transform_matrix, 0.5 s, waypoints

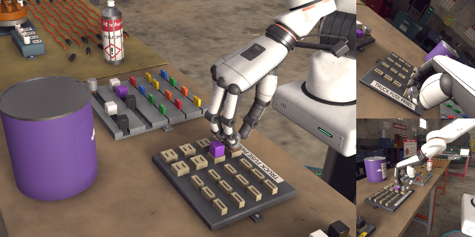R 520 155 51, 11 -1 -99, 99 -1 11, 15, tips 21 49 176, 34 84 177, 9 86 178, -14 61 79, -31 59 72. Base. Camera 1001 733 532, -43 -74 -52, -87 50 2
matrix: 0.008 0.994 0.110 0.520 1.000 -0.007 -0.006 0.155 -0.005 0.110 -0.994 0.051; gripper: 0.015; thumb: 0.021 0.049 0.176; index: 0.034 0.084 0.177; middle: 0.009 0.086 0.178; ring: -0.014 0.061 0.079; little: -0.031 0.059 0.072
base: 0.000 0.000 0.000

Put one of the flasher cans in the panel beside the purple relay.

matrix: 0.009 0.994 0.108 0.519 1.000 -0.008 -0.007 0.155 -0.006 0.108 -0.994 0.057; gripper: 0.021; thumb: 0.021 0.047 0.176; index: 0.034 0.087 0.178; middle: 0.009 0.089 0.178; ring: -0.015 0.061 0.079; little: -0.030 0.059 0.072
